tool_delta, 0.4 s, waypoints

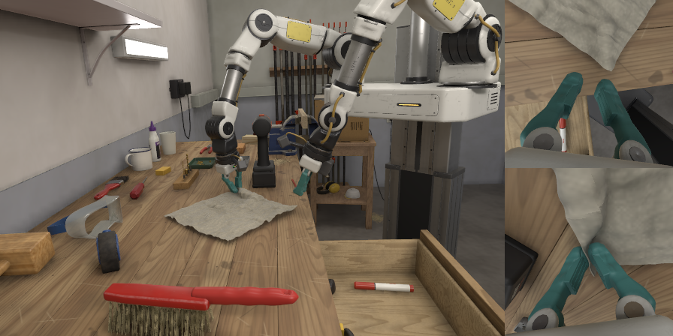R -67 334 1047, 17 97 16, -69 23 -68, 1. L 106 284 861, -37 91 17, 40 0 92, 14. Camera 1238, -1 25 97, 100 5 0

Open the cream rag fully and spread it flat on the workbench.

R498501505508501500499 L500500500
